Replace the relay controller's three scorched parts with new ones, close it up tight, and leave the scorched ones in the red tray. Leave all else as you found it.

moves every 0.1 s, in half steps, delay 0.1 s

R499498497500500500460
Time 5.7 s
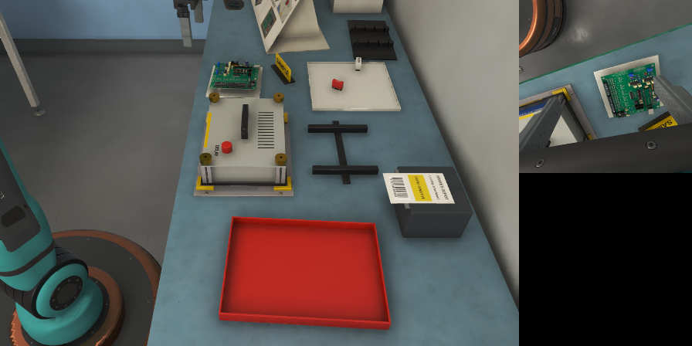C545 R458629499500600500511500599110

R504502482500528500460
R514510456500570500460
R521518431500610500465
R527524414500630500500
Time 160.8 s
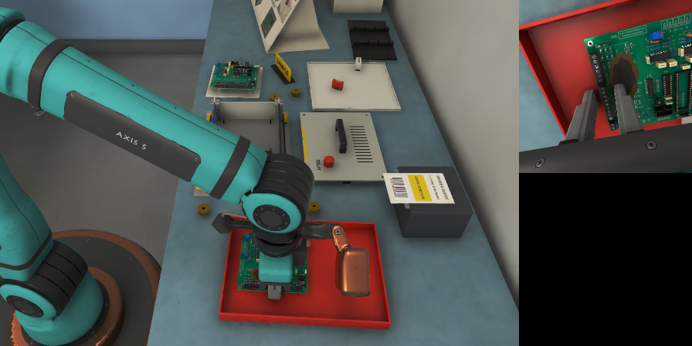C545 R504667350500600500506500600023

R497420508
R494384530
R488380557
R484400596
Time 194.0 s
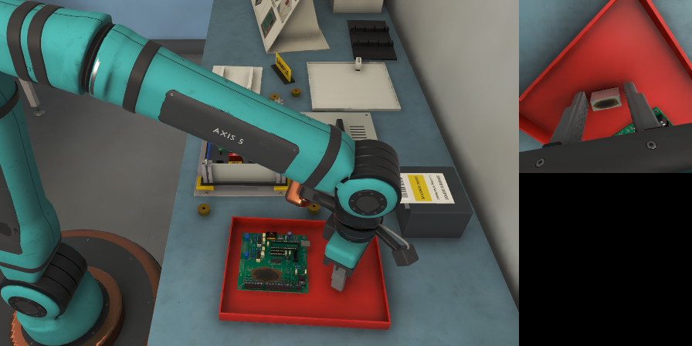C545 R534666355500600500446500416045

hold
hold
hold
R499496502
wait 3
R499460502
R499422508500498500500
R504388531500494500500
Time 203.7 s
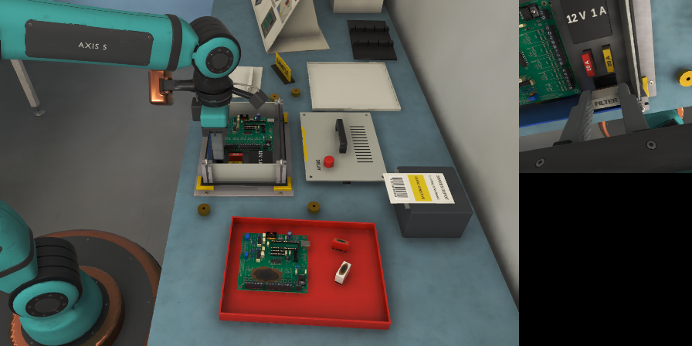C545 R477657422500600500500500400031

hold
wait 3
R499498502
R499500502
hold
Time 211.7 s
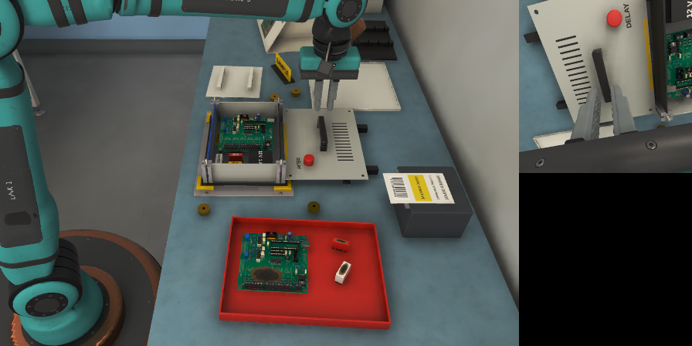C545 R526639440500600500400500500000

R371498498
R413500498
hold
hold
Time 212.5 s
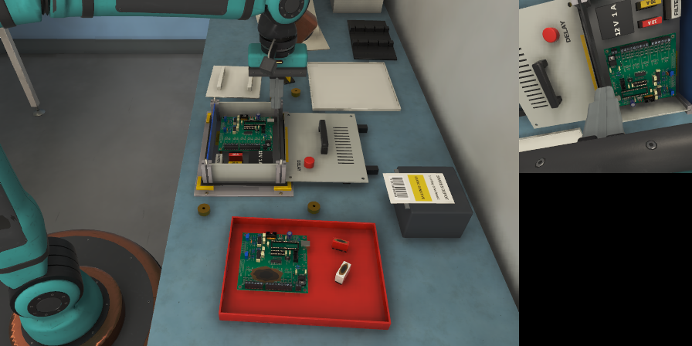C545 R506639440500600500400500500000

R606546496
R623554496500504500500
R616550497
R595542496501504498500
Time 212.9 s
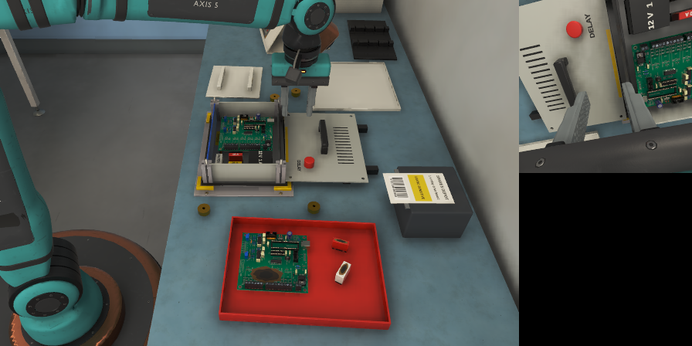C545 R523647440499600500400499501040

R559526496
R529510498
hold
hold
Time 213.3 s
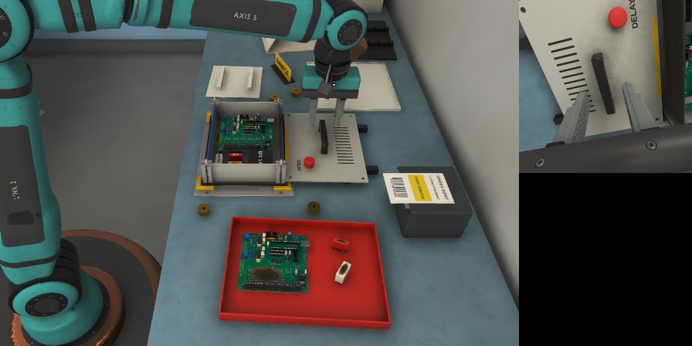C545 R533651440499600500400499503040

hold
R498526499
R499552497
R499566497
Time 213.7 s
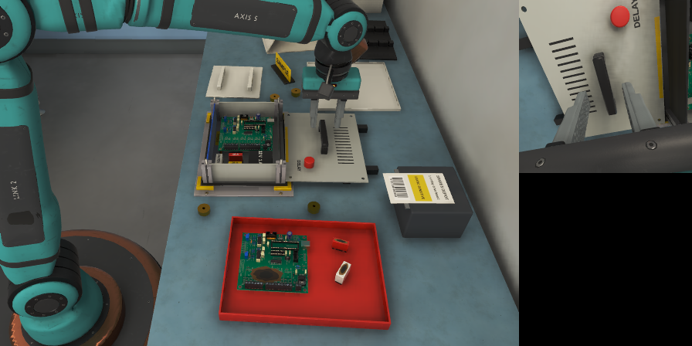C545 R533653440500600500400500503040

R499558497
R498534499
hold
hold
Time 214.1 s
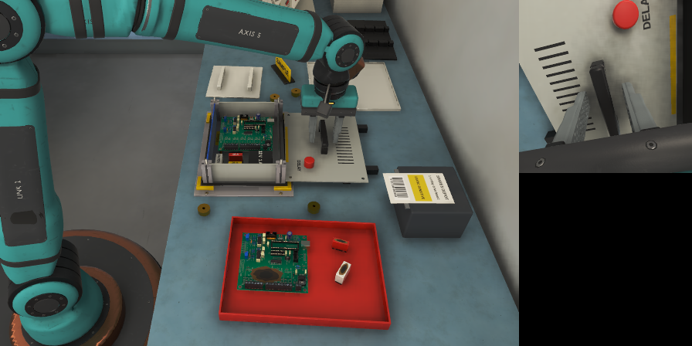C545 R533663440500600500400500503040

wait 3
R497496497
hold
hold
R499496497500498500460
hold
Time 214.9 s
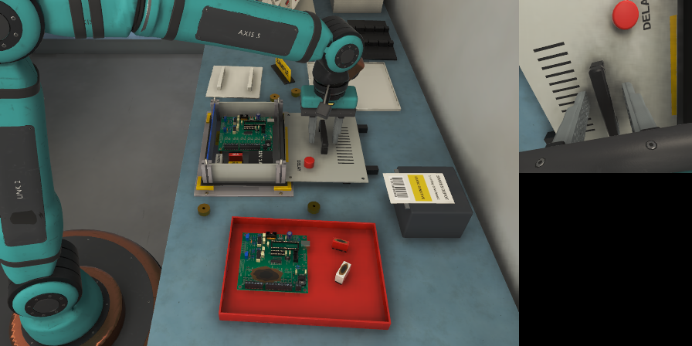C545 R533663440500600500400500503040

hold
R498498499
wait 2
R501490498
R504476499
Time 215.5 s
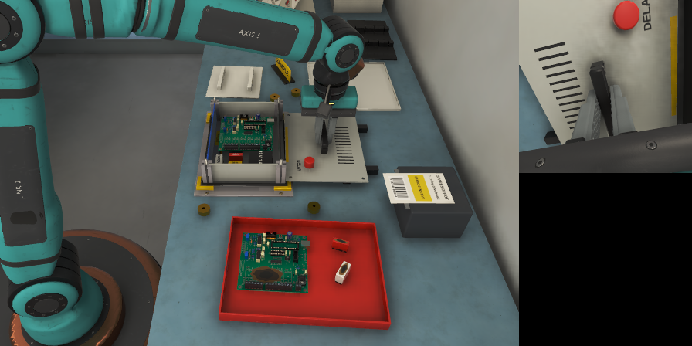C545 R533663440500600500400500502013

R507448498
R504414499
R490390498
R471382498
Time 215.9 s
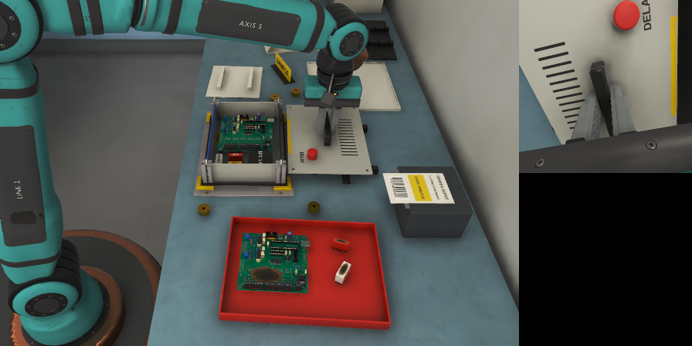C545 R534652440500600500400500502013

R437400498
R401434498
R370464500
R353486500500498500500
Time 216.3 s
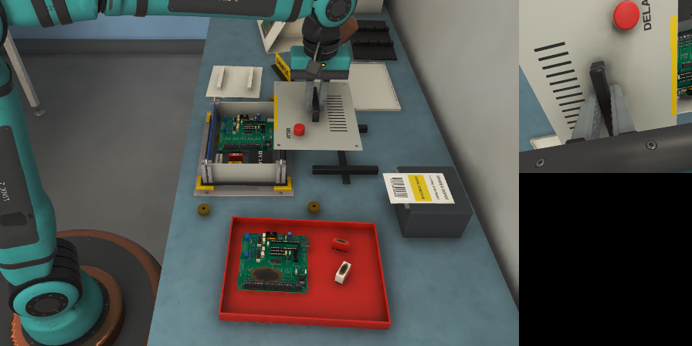C545 R524640440500600500400500502013

R351496499
R354508498500498500500
R375522499
R406542500
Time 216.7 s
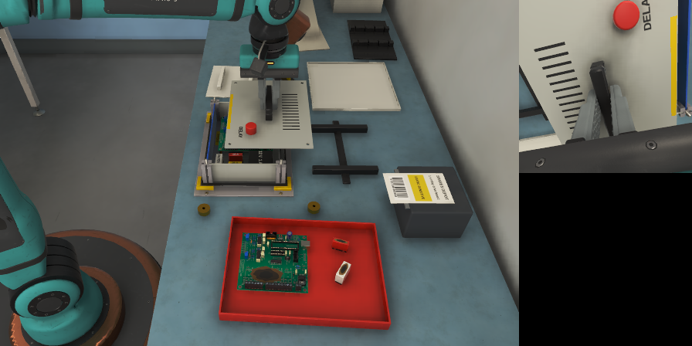C545 R500640440501600500400501501013

R443544499
R473532499
hold
R496498499500498500500
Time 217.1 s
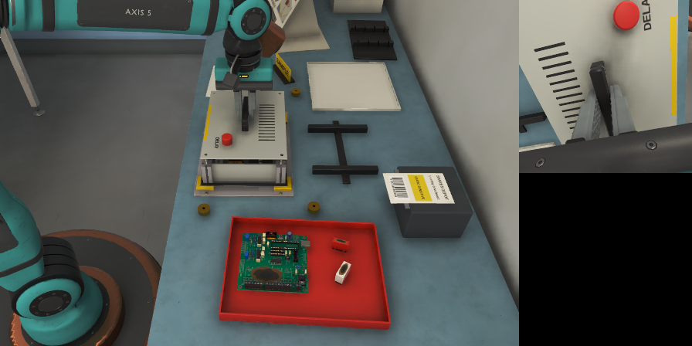C545 R490647440500600500400500501013

hold
hold
R498502499
R498508499
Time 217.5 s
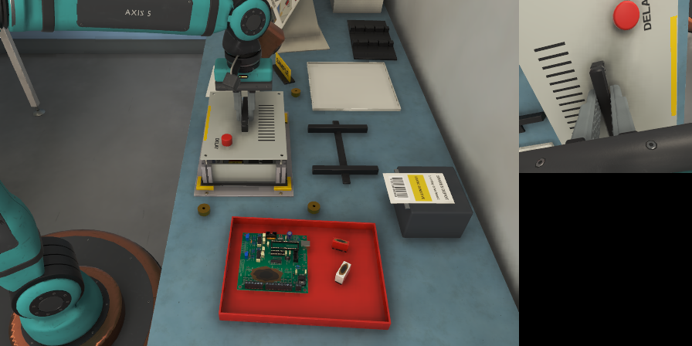C545 R490647440500600500400500500013

R498514499
R498516499
R498516499
R498516499
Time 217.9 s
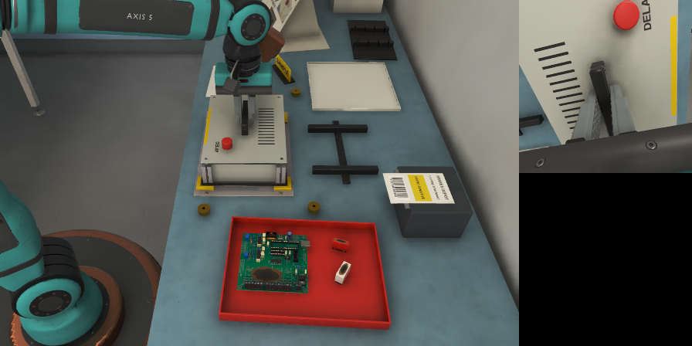C545 R490650440500600500400500500013

hold
hold
hold
hold
R498498499500500500529
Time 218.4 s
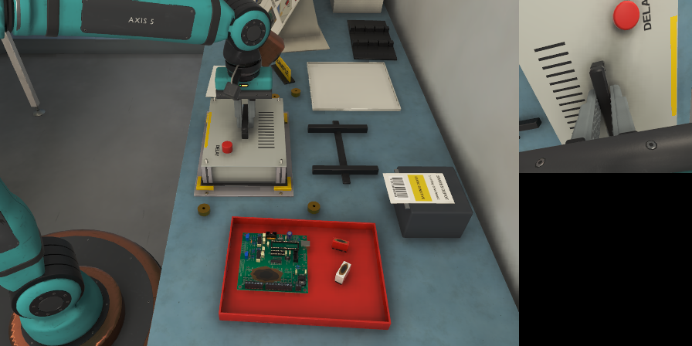C545 R490652440500600500400500500013

hold
hold
hold
hold
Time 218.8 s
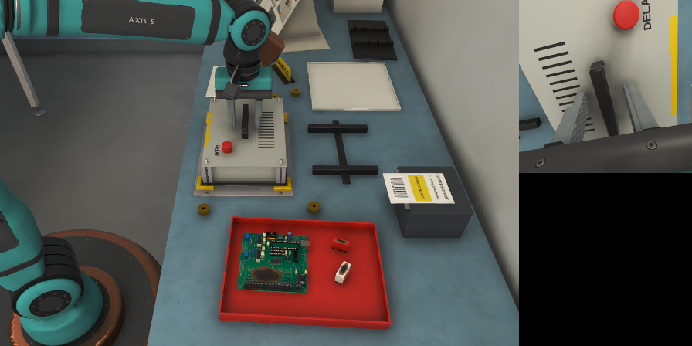C545 R490652440500600500400500500042

hold
R502466507500492500500
R507436522500482500500
R519424558500468500500
R534440595500456500500
R545468627500448500500
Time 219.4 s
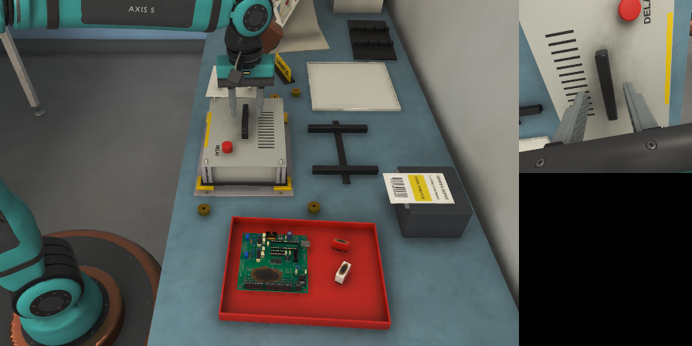C545 R491644443500600500400500492042

R551486640500446500500
R551502642502444501500
R550516639502444501500
R544540625502444501500
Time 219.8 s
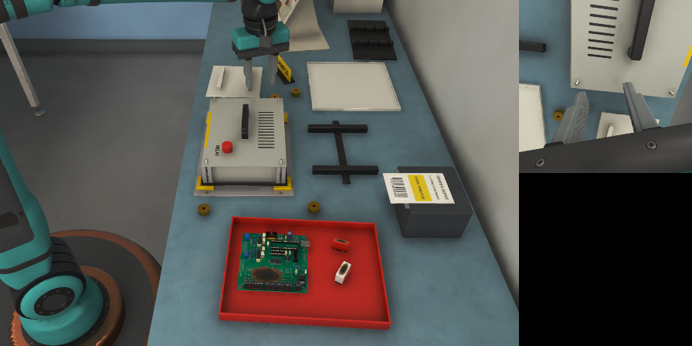C545 R499640465500600499407500463042

R538564607503446499500
R525580573503446499500
R514580543503448499500
R505556517500462500500
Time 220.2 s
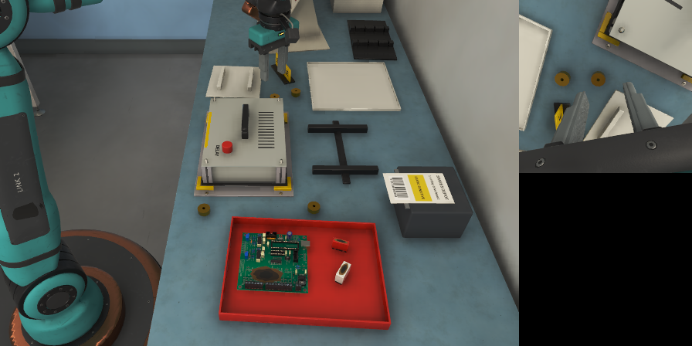C545 R507651485500600500426500432042

R501530504
hold
hold
hold
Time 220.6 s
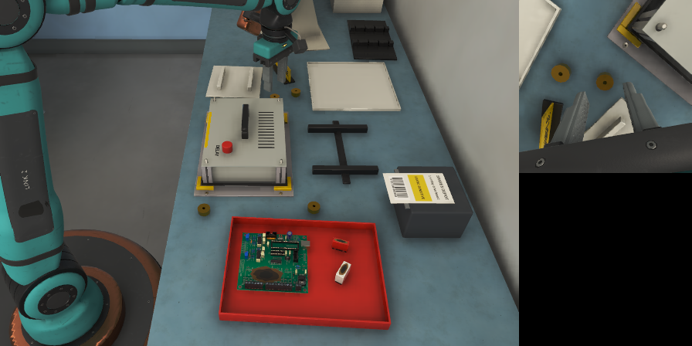C545 R507657486500600500436500424042

R499524497
R501550498
R501564498
R498558499
